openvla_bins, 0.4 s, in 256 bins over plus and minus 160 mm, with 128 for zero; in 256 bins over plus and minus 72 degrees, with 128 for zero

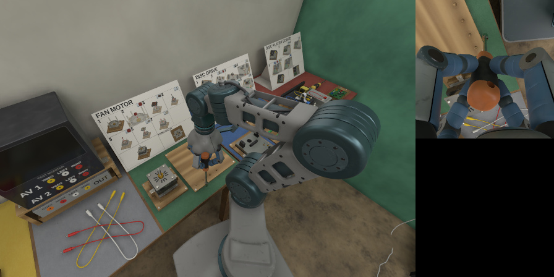R -9 76 657, 0 67 74, -48 65 -58, 28, tips 0 -24 156, 22 0 156, 0 23 157, -22 0 157. Base. Camera 1562, 0 -66 -75

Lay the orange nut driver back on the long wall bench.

136 134 135 128 106 103 21 128 128 128 128 128 129 128 128 128 128 128 128 128 128 128
